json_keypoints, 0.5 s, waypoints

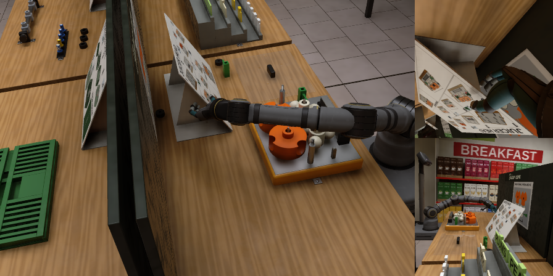R 642 -192 139, -8 -99 -12, 87 -1 -50, 40, tips 13 13 105, 18 65 106, 3 66 105. Base. Camera 770 867 949, -9 -74 -67, -98 19 -8
{"arm": {"points": [651.2, -73.2, 153.4, 615.8, -191.7, 153.7, 667.8, -192.2, 123.8], "thumb": [12.8, 13.0, 104.6], "index": [17.8, 65.3, 105.6], "middle": [3.1, 65.9, 105.5]}, "base": [0.0, 0.0, 0.000]}

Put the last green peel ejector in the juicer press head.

{"arm": {"points": [650.5, -74.0, 153.7, 620.2, -192.5, 151.1, 662.0, -192.9, 127.1], "thumb": [12.8, 19.0, 104.6], "index": [17.8, 59.3, 105.6], "middle": [3.1, 59.9, 105.5]}, "base": [0.1, 0.3, 0.000]}
